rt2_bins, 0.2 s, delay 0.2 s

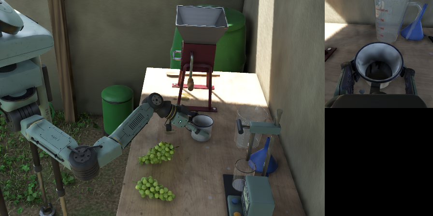R 657 574 45, 54 68 -49, 78 -62 -1, 80. Camera 1423 -375 927, -61 57 -55, 66 75 3

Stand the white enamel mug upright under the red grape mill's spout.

0 123 124 138 128 128 128 107
